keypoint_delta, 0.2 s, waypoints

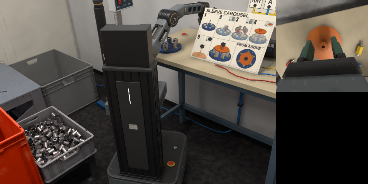R 439 641 1914, 31 91 29, 69 0 -73, 50. Base. Camera 1543, -5 50 87, 100 9 0

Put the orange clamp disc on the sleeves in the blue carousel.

R500513500 B500500500
